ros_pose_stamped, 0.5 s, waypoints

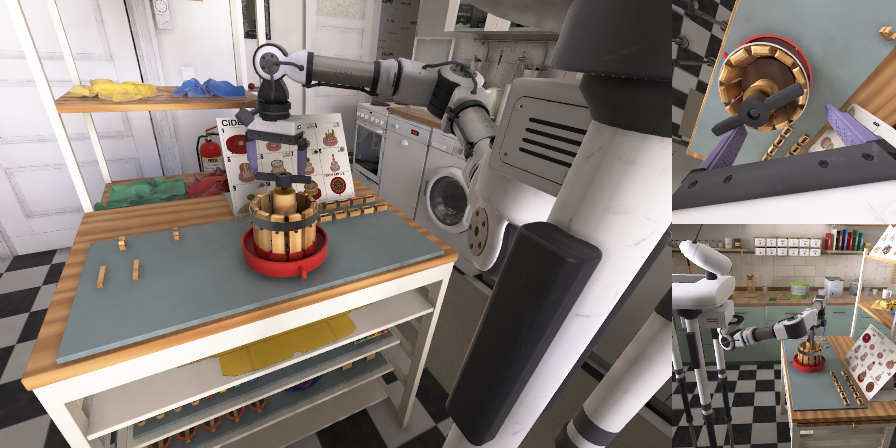R 716 186 216, 0 0 -100, 67 74 0, 110. Base. Camera 31 349 477, 79 -37 -49, -39 -92 5
pose: {position: {x: 0.7157, y: 0.1865, z: 0.2160}, orientation: {x: 0.359, y: 0.933, z: -0.001, w: 0.003}}
gripper: {position: 0.1097}
base: {forward: 0.0000, left: 0.0000, turn_left: 0.000}

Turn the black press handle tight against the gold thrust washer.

pose: {position: {x: 0.6854, y: 0.2479, z: 0.2156}, orientation: {x: 0.359, y: 0.933, z: -0.003, w: 0.001}}
gripper: {position: 0.1100}
base: {forward: -0.0002, left: 0.0000, turn_left: 0.000}
